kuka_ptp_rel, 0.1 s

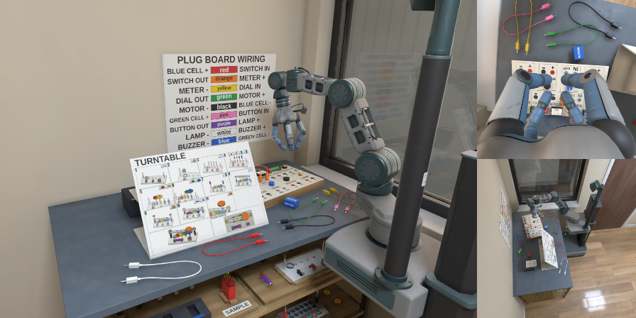R joints 28 -41 25 69 -6 101 -38, 557 3 210, -26 -8 -96, 52 83 -21, 31, tips 0 -25 158, 25 0 157, 0 25 157, -25 0 157. Torso joints 562. Base. Camera -468 866 610, 81 -49 -33, -51 -86 2

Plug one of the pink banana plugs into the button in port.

PTP_REL {A1 1.34, A2 -1.10, A3 -2.08, A4 5.12, A5 1.19, A6 0.48, A7 1.15}
GRIP(31.2)
